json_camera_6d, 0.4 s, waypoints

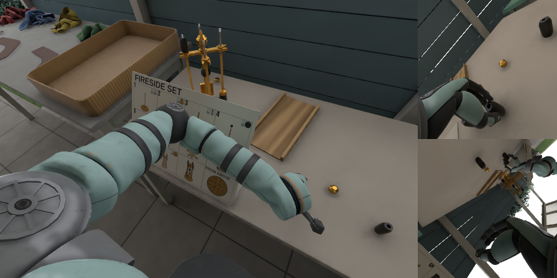R 604 183 254, 72 -58 38, -68 -50 54, 16, tips 13 25 105, 20 54 105, 6 53 105. L 235 159 561, 10 61 79, -60 67 -45, 20, tips 13 -20 104, 18 -56 105, 4 -49 105. Base. Head 32 44. Camera 598, -9 -61 -79
{"right": {"position": [0.604, 0.183, 0.254], "rotation": [0.121, 0.647, 0.753, -0.678, -0.500, 0.538], "gripper": 0.016, "thumb": [0.013, 0.025, 0.105], "index": [0.020, 0.054, 0.105], "middle": [0.006, 0.053, 0.105]}, "left": {"position": [0.235, 0.159, 0.561], "rotation": [0.797, 0.426, -0.428, -0.596, 0.666, -0.447], "gripper": 0.020, "thumb": [0.013, -0.020, 0.104], "index": [0.018, -0.056, 0.105], "middle": [0.004, -0.049, 0.105]}, "base": [0.000, 0.000, 0.000], "head": [0.559, 0.760]}

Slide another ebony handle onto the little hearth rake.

{"right": {"position": [0.604, 0.183, 0.254], "rotation": [0.122, 0.646, 0.754, -0.678, -0.500, 0.539], "gripper": 0.016, "thumb": [0.013, 0.025, 0.105], "index": [0.020, 0.054, 0.105], "middle": [0.006, 0.054, 0.105]}, "left": {"position": [0.235, 0.160, 0.561], "rotation": [0.797, 0.426, -0.428, -0.597, 0.666, -0.447], "gripper": 0.002, "thumb": [0.013, -0.029, 0.102], "index": [0.018, -0.052, 0.104], "middle": [0.004, -0.048, 0.104]}, "base": [0.000, 0.000, 0.000], "head": [0.557, 0.760]}
